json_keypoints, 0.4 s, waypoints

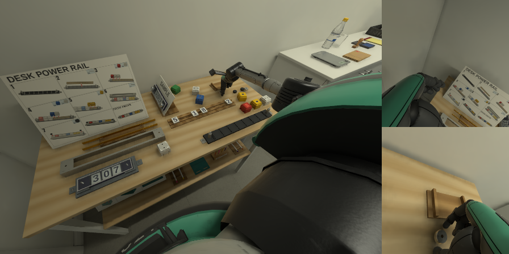R 552 -616 17, -1 -1 -100, 78 -63 0, 22, tips 15 21 125, 15 73 125, 6 44 74, -10 40 66, -21 39 60. L 382 328 486, 34 -75 -57, -79 -55 25, 96, tips 15 12 123, 21 -106 124, 4 -106 125, -13 -107 122, -28 -104 102. Base. Head -34 49. Camera 82 -44 538, 51 -37 -78, -57 -82 2
{"right": {"points": [552.5, -615.3, 137.4, 535.4, -603.0, 17.4, 568.3, -629.5, 17.5], "thumb": [15.3, 21.0, 124.7], "index": [15.2, 72.8, 125.4], "middle": [6.4, 43.8, 74.3], "ring": [-10.2, 40.2, 66.3], "little": [-21.4, 39.2, 59.7]}, "left": {"points": [341.4, 418.0, 554.3, 336.1, 296.1, 500.5, 428.1, 360.4, 471.0], "thumb": [15.0, 12.0, 123.1], "index": [21.1, -105.6, 124.2], "middle": [4.0, -106.2, 125.3], "ring": [-12.6, -106.9, 121.5], "little": [-28.1, -104.4, 102.2]}, "base": [0.0, 0.0, 0.000], "head": [-0.601, 0.853]}

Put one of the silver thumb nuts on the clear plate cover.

{"right": {"points": [552.7, -615.3, 134.7, 535.7, -603.0, 14.7, 568.4, -629.4, 14.7], "thumb": [15.3, 21.2, 124.7], "index": [15.2, 72.9, 125.4], "middle": [6.4, 43.9, 74.8], "ring": [-10.2, 40.2, 66.8], "little": [-20.6, 39.2, 59.3]}, "left": {"points": [341.2, 418.2, 554.2, 336.0, 296.4, 500.4, 428.0, 360.6, 471.0]}}
